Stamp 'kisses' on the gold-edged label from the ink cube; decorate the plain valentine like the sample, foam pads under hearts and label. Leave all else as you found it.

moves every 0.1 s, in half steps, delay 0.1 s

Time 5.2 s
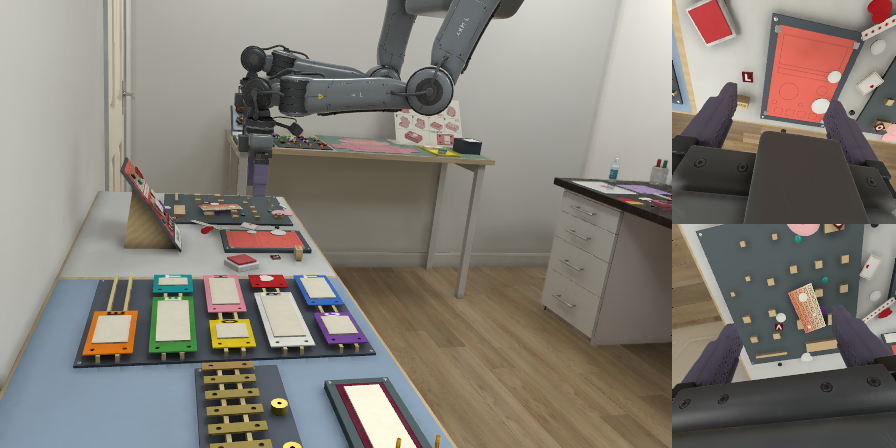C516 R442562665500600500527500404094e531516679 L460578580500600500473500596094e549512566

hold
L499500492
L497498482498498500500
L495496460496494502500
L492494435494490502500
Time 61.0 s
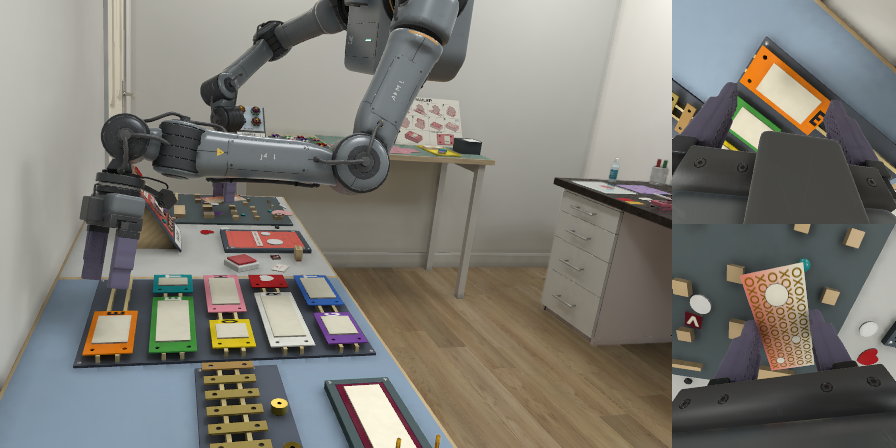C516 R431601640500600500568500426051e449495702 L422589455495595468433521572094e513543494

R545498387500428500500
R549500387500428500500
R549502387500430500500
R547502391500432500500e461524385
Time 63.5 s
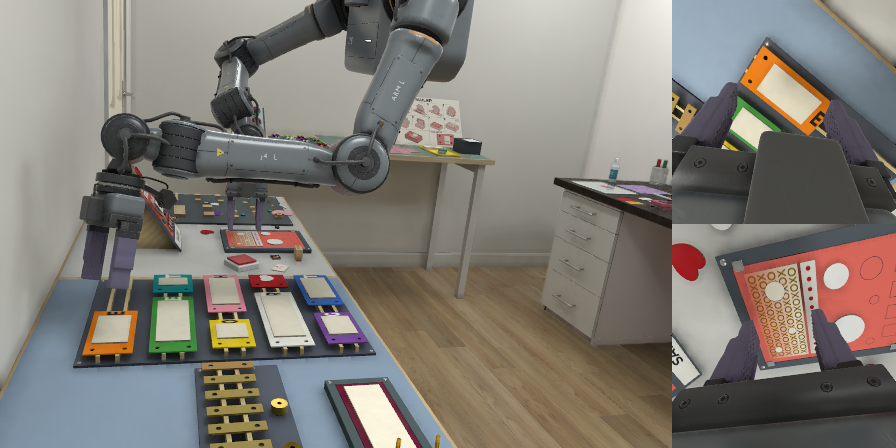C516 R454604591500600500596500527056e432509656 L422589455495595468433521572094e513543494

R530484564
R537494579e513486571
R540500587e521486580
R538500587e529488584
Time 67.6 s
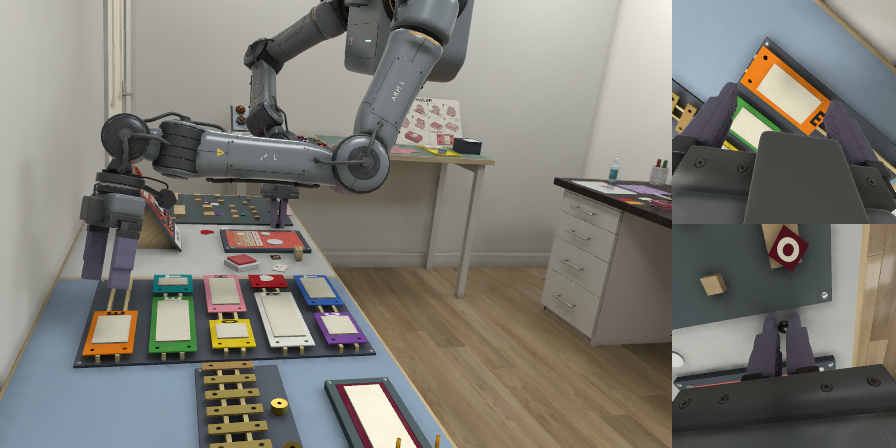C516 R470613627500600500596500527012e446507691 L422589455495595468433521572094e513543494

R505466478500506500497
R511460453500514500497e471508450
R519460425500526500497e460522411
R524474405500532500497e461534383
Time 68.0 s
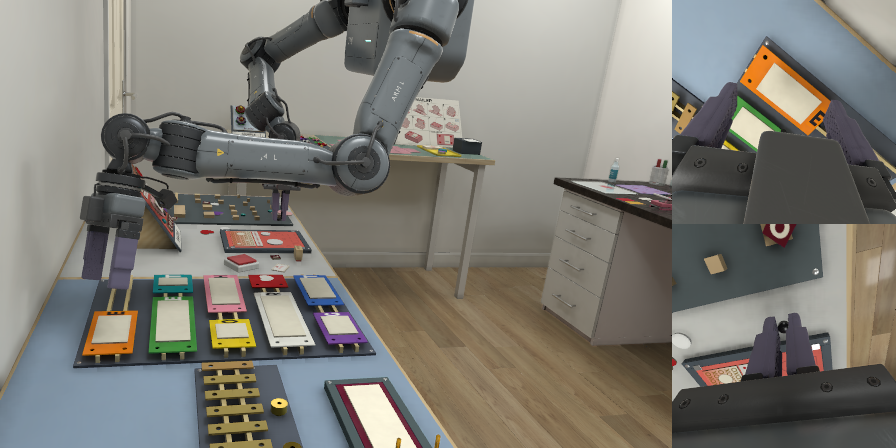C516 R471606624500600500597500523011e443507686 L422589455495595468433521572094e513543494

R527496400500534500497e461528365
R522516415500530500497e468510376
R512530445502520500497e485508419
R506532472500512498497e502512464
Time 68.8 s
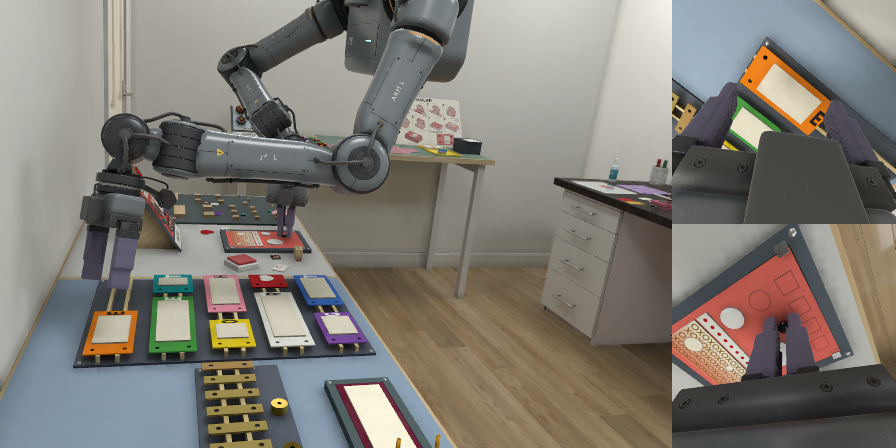C516 R477609598500600500600500493011e435515654 L423589455495595468433521572094e513543494

R500502500
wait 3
R500500500500500500510
R500500500500500500505
hold
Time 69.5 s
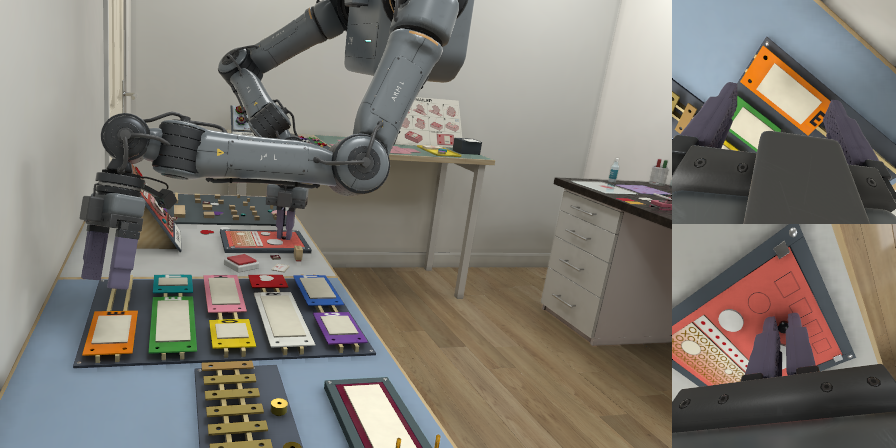C516 R477610598500600500600500493011e436515654 L422589455495595468433521572094e513543494

hold
hold
hold
R500494500
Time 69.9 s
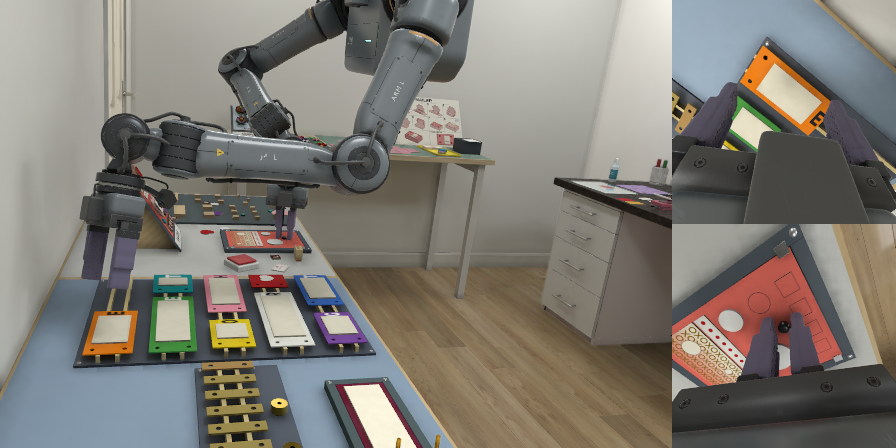C516 R477610598500600500600500493016e436515654 L422589455495595468433521572094e513543494

R500484500
R494474504
R487466511
R474466526500498500500
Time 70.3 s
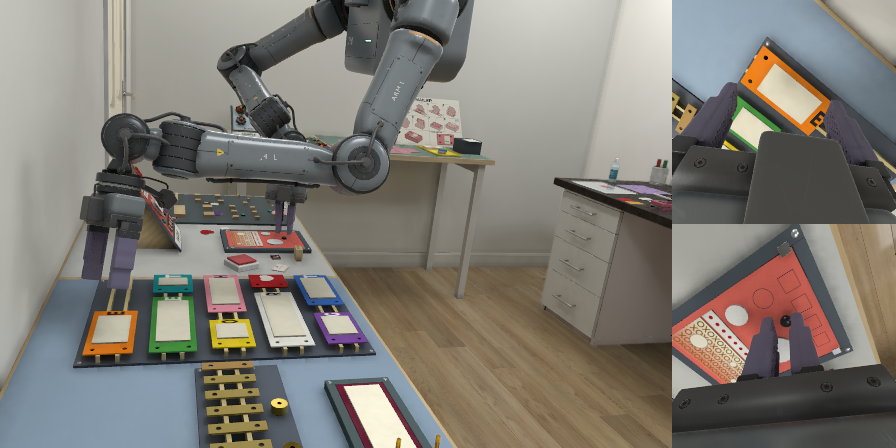C516 R477607598500600500600500493016e435513655 L423589455495595468433521572094e513543494

R457472543500496500500
R438484558500494500500
R425494571500492500500e506446597
R419498579500492500500
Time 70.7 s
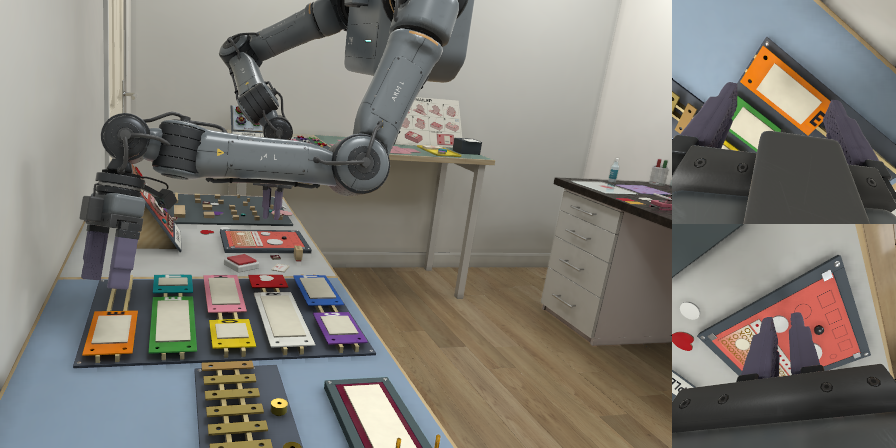C516 R465601609500600500600500496016e433506668 L422589455495595468433521572094e513543494

R417500581500492500500
R417502581500492500500
R417500581500492500500
R417500581500492500500
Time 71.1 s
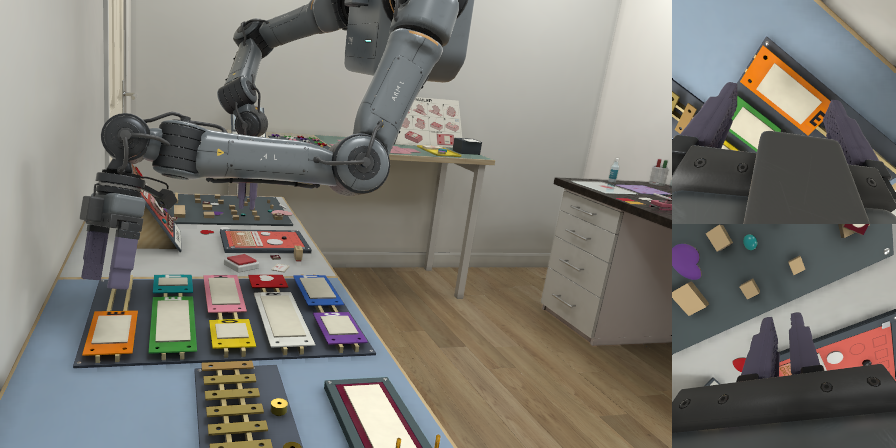C516 R447601627500600500600500503016e438494689 L423589455495595468433521572094e513543494

R417500581500492500500e527462550
R419500581500492500500
R417498579500492502500
R423502573500494502500
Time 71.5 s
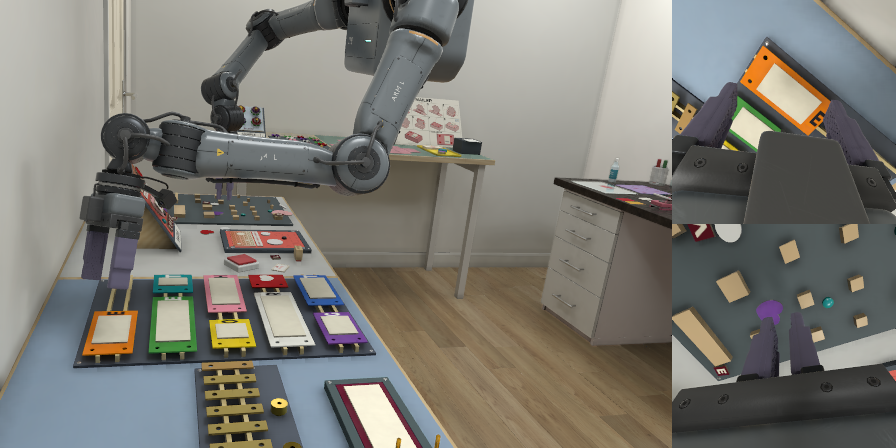C516 R428601645501600500600499509016e445487701 L422589455495595468433521572094e513543494

R434510564500494500500
R451514549
R468512532502498500500
R483506515502498502500
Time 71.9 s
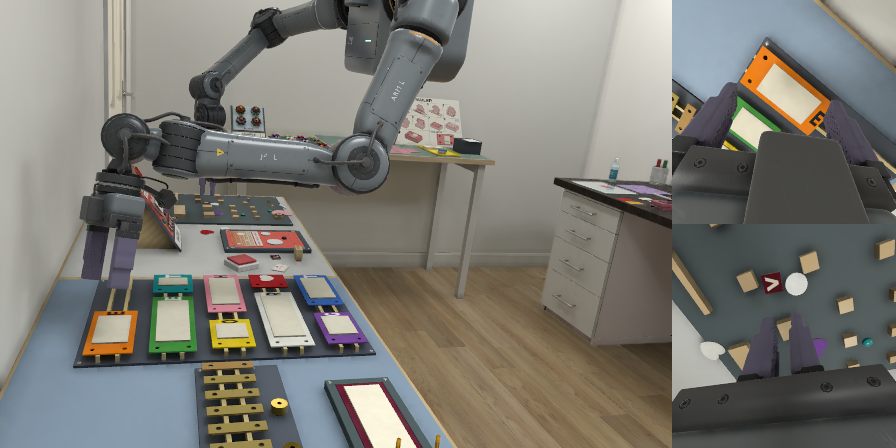C516 R415603658500600500599500512016e448485704 L422589455495595468433521572094e513543494

R494502504
R500502502500500500500
hold
hold
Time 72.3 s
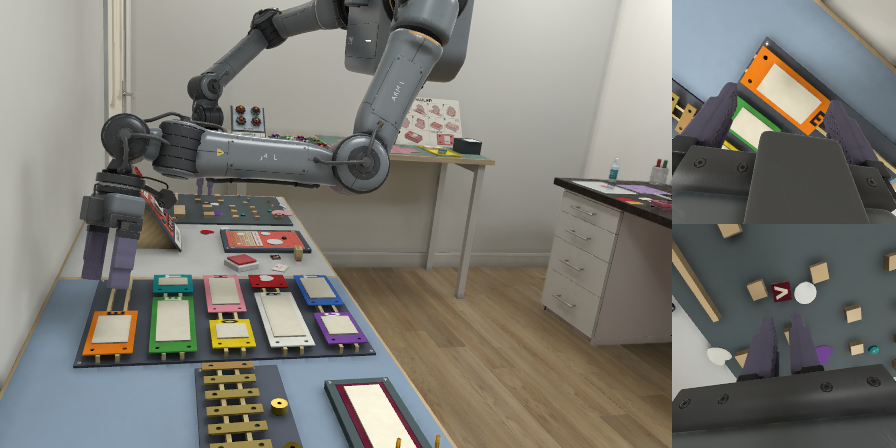C516 R414604659500600500599500513016e447485704 L422589455495595468433521572094e513543494

R500498498500500500483
hold
R500500500
hold
hold
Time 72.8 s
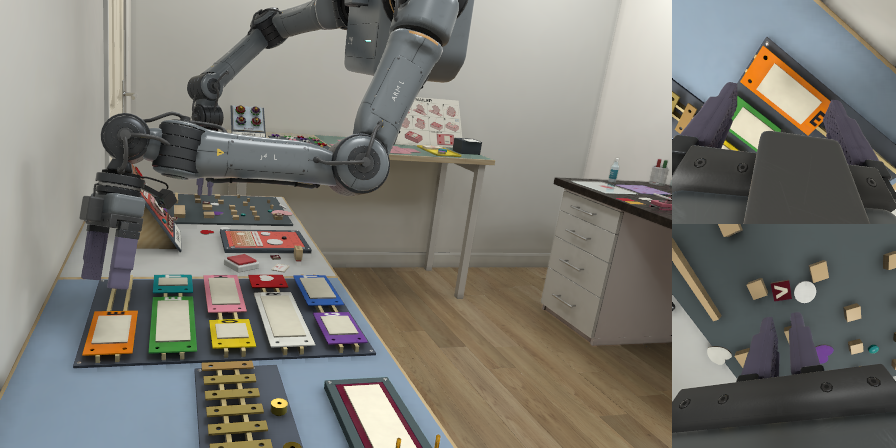C516 R414603659500600500599500513014e447485704 L422589455495595468433521572094e513543494

hold
R500508500
R500520500500504500500
R500528500
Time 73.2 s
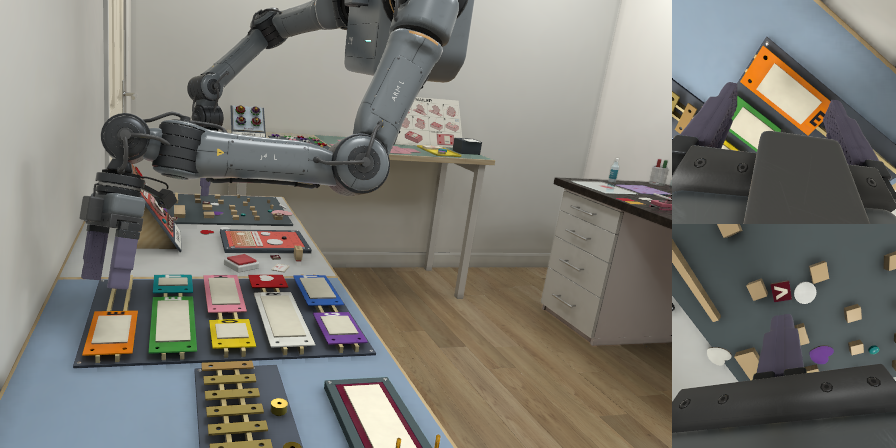C516 R414604659500600500599500513000e447485703 L422589455495595468433521572094e513543494

R498530500e489510485
R500526498
R498518500
R500512502
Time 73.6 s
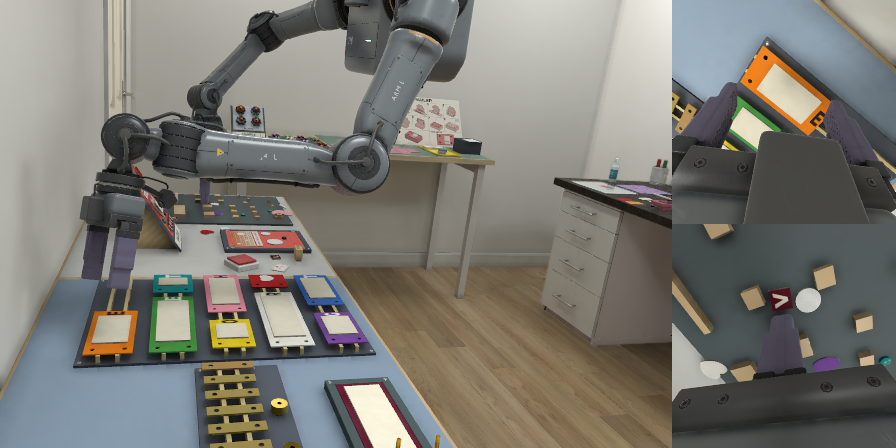C516 R414610659500600500599500511000e445488701 L422589455495595468433521572094e513543494

R500504504
R499500508
R499500514
R499500520
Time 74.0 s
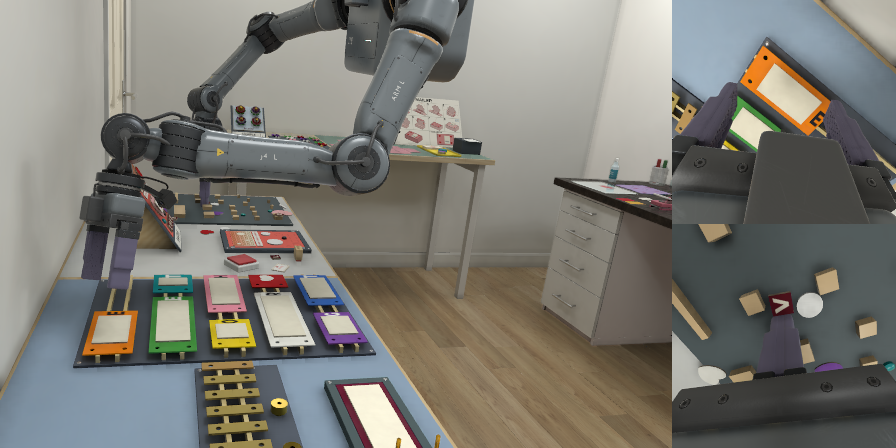C516 R414612660500600500599500511000e446488701 L422589455495595468433521572094e513543494

R498500524
R498500524
R497500522
R497500516
